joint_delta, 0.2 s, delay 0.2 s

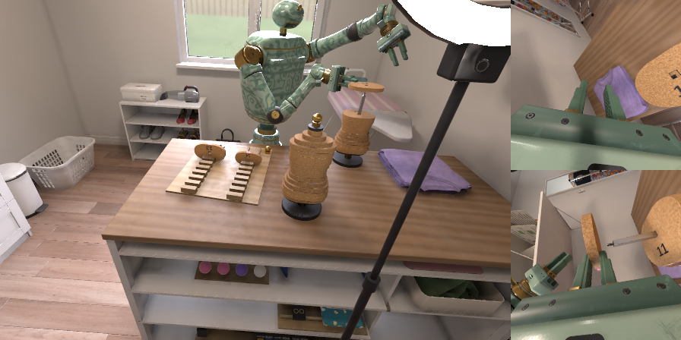R joints 42 -3 -47 118 -13 -96 -20, 547 -20 1167, 100 -5 0, 0 1 -100, 15. L joints 124 8 -97 52 115 -73 148, 696 19 1286, 66 -27 -70, -71 7 -70, 29. Torso joints 331. Base. Camera 1149 -1144 1443, -62 57 -53, 66 75 5

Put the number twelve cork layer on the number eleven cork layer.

R495501484488479510514492 B500500500
